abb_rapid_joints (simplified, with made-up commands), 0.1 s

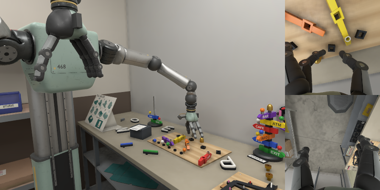R joints -37 142 61 119 -77 38 74, 444 -196 486, 0 0 -100, 0 100 0, 126, tips 0 -75 145, 23 74 147, 0 74 147, -23 74 147. L joints 53 77 -89 64 -55 7 41, 368 672 58, -1 0 -100, -79 61 1, 36, tips 0 28 145, 23 -102 130, 0 -26 147, -23 -103 129. Torso joints 936. Base. Camera 880 -449 485, -63 77 -13, 78 63 -4
T_ROB_R: MoveAbsJ [-37.1,141.7,60.8,118.6,-76.8,37.9,74.2], v10, fine, tool0;
T_ROB_R: g_MoveTo 126.1;
T_ROB_R: Set_thumb [0.0,-75.3,145.1];
T_ROB_R: Set_index [23.0,73.6,146.7];
T_ROB_R: Set_middle [0.0,73.6,146.7];
T_ROB_R: Set_ring [-23.0,73.6,146.7];
T_ROB_L: MoveAbsJ [52.9,77.3,-88.8,64.3,-55.4,7.3,41.5], v10, fine, tool0;
T_ROB_L: g_MoveTo 35.7;
T_ROB_L: Set_thumb [0.0,27.6,145.2];
T_ROB_L: Set_index [23.0,-101.8,129.6];
T_ROB_L: Set_middle [0.0,-25.8,146.6];
T_ROB_L: Set_ring [-23.0,-102.6,129.0];
Set_torso [935.8];
Set_base [0.0,0.0,0.0];

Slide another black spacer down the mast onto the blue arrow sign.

T_ROB_L: MoveAbsJ [52.6,76.7,-88.6,64.0,-55.0,7.0,42.2], v50, fine, tool0;
T_ROB_L: g_MoveTo 35.9;
T_ROB_L: Set_thumb [0.0,27.7,145.2];
T_ROB_L: Set_index [23.0,-101.5,129.6];
T_ROB_L: Set_middle [0.0,-25.9,146.6];
